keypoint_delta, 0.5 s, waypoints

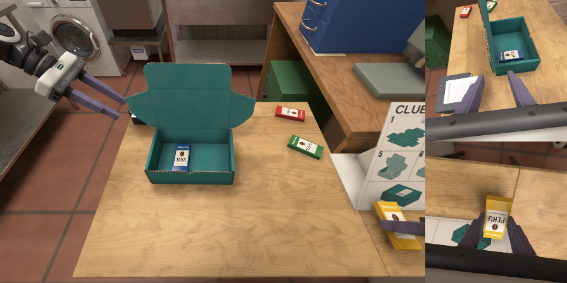R 448 488 127, 1 94 34, -100 0 4, 48. L -271 372 419, 71 71 -1, -2 0 -100, 52. Base. Head 0 52. Camera 546, 0 78 62, 100 0 0

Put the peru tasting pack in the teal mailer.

R396507580489499503508498501 L500500500 B499500499
